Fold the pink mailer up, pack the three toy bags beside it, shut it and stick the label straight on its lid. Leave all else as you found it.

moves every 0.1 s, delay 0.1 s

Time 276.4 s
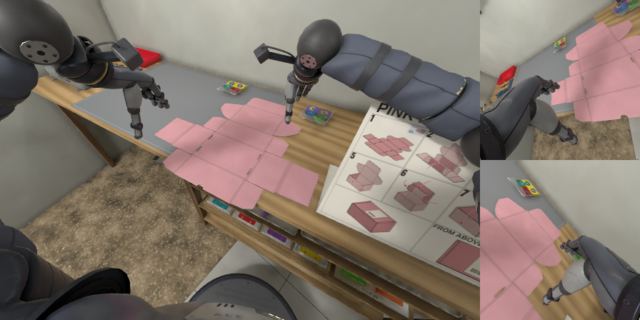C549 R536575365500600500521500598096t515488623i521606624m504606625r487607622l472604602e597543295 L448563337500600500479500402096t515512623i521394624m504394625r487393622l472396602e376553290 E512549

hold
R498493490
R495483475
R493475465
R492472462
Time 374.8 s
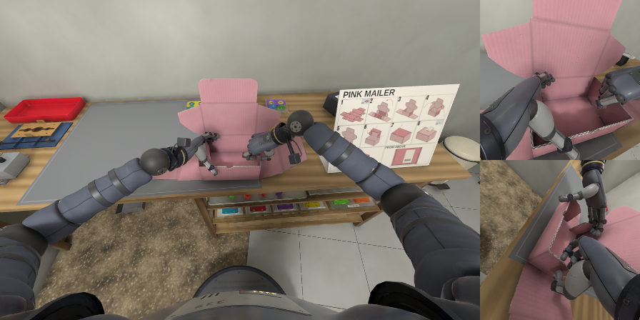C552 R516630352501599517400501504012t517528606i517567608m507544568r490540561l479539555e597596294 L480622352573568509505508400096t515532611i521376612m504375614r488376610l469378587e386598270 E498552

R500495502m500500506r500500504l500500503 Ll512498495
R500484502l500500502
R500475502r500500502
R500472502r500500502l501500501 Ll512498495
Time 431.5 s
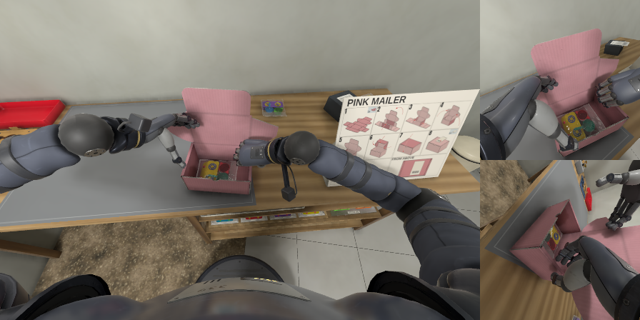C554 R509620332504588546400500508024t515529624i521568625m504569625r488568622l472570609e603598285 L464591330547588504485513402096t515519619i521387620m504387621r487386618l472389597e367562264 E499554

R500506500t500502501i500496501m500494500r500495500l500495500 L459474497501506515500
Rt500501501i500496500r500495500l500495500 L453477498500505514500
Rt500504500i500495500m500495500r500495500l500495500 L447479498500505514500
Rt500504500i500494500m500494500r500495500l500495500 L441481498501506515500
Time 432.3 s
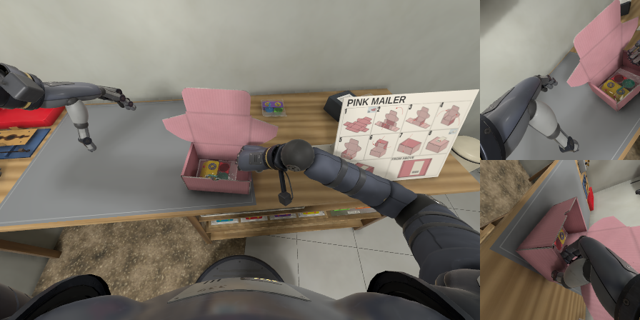C554 R507625332504588547400500507010t515534625i521560626m504558626r488557622l472559609e602600284 L423573328510599502467505406096t516523617i521383617m504382618r487382615l472386595e362549244 E499554

R475500507500495500500i500494500m500499500r500499500 L496486501500496504500t499503498
R475500506500495500500t500506498i500498499m500499499r500499499l501496500 L495485500501496504500t500501499r500499499
R475500505500495500500t501515496i500497498m500499499r500498499 L495486499501496504500
R476500506500495501500t502521493i500494497m500495498r500498499 L495486500500496504500l499497497
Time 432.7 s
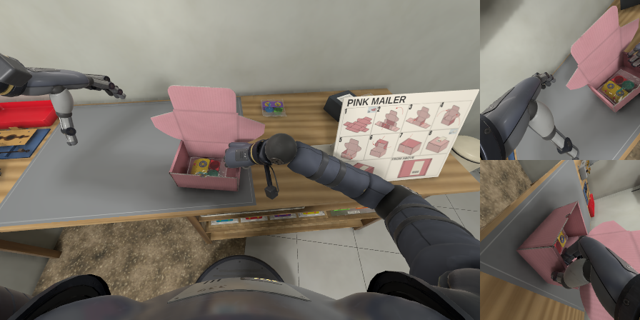C554 R497625335501588547400501500007t515532625i521554626m504555626r488554622l472553609e593601290 L420567328503600503473504404096t514529613i521378613m504377614r487376611l472384594e362549247 E499554

R477500506500496501500t501516495m500496498 L495486501500496504500
R486500504t500503499i500497499m500499499r500500499l500501500 L495485501500496504500l499497497e503497510
R495499501500499500500t499496500i499500500m500501500r500501500l500502500 L495486500500496504500l499497497e503496510
Rt499495500i499501500m500502500r500503500l500503500 L495486499500496504500e502497510
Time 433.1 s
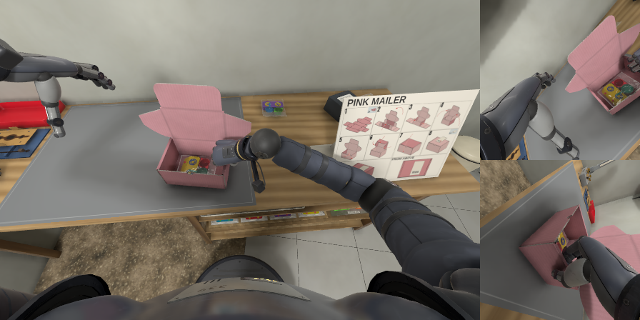C554 R488625337498589546400500495005t516535624i521556626m504555626r488553621l473551609e585601294 L418561328497600503478503402096t515529613i521378613m504377614r487377611l472384593e363549251 E499554

R501498500t499495500i500503500m500504500r500504501l500504500 L495486500500496505500e503497511
R501496500t500495500i500504500m500505500r500505500l500505500 L495485500500496505500
R501493500t500490500i500513500m500513500r500512500l500514500 L495486500499496504500
R500482500t500490500i500514500m500513500r500516500l500518500 L495486500500496504500
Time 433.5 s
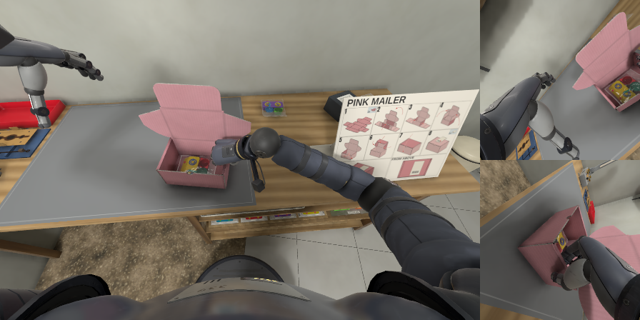C554 R488624337497588547400500494016t515529625i521560626m504559626r488558621l473557609e585601295 L415554328490599503485501401096t515529613i521378613m504377614r487377611l472383592e364547257 E499554

R501471499500501500500t500493500m500512500 L495486500500496504500
R509467497497505500500l500509500 L495485500500496504500
R520469494492510500500 L495486500499497504500
R535472491488515501500l500502500 L497492500499498503500
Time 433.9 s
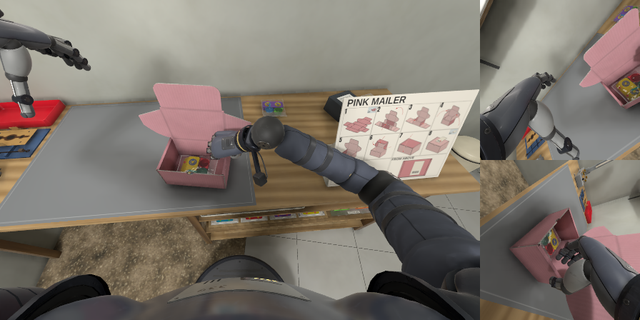C554 R491612336500590544400500499037t515520625i521573626m504573626r488573622l473574610e587596298 L412548328484599502491501400096t515529613i521378613m504377614r487377611l472383592e366545262 E499554

R546475488485519502500t500501500 L500497500500499501500
R550476487483521502500
R546478487484519503500
R528486492490512502500
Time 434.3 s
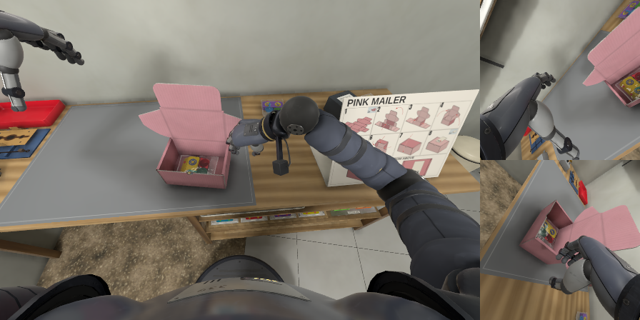C554 R509602330506597522404499526037t515521625i521573626m504573626r488573622l473575610e599591294 L412547328483598501492500400096t515529613i521378613m504377614r487377611l472383592e366545263 E499554

hold
hold
hold
R500500500
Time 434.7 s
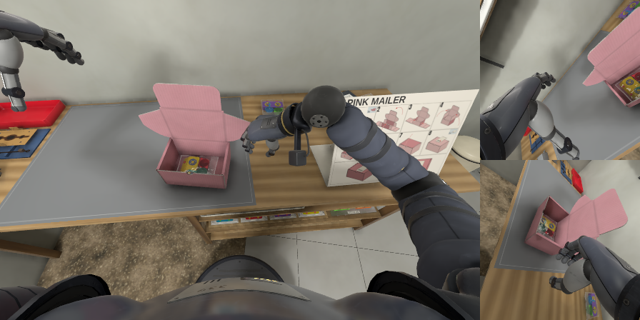C554 R514599329506599516406500533037t515521625i521573626m504573626r488573622l473575610e600590293 L412547328483598501492500400096t515529613i521378613m504377614r487377611l472383592e366545263 E499554

hold
hold
hold
hold
R501499499 B500500498
